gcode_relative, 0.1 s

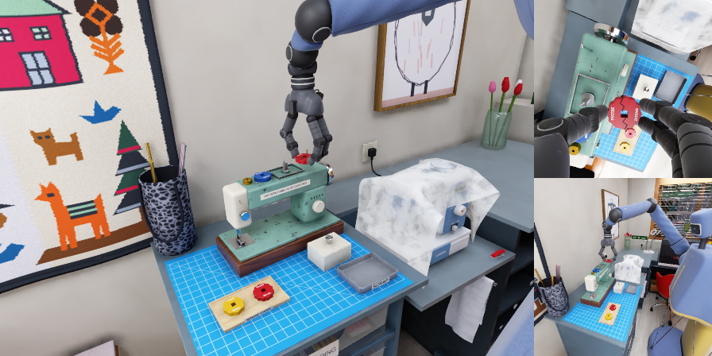R 706 90 1140, 1 0 -100, -94 -33 -1, 45, tips 0 -34 176, 15 33 178, -15 34 178. Camera -26 539 1447, 84 -38 -40, -44 -90 -7

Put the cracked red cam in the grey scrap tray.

G91 G1 X-21.1 Y-8.0 Z-2.6 A0.0 B-0.2 C4.4 S29.9
